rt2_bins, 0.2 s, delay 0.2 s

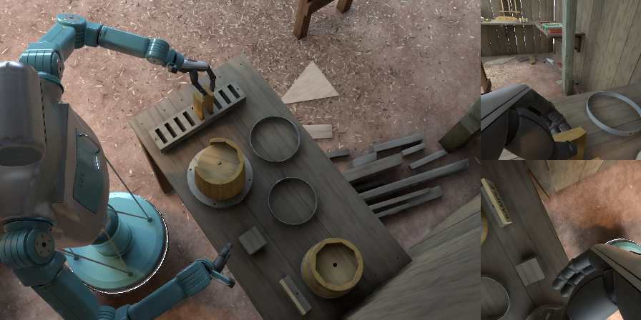R 505 -230 231, 55 72 -42, -26 -33 -91, 29, tips 15 24 124, 21 69 125, 4 69 125. L 474 350 155, 29 -61 -74, -86 -51 8, 11, tips 15 -34 124, 21 -60 125, 4 -60 125. Base. Camera 498 -487 1683, 4 35 -94, 100 -8 2

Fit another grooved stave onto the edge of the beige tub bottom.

0 128 128 128 128 128 128 176 128 128 128 128 128 128 128 128 128 130 125 146 128 128 124 255 128 128 128 128 128 128 128 128 128 128 128 128
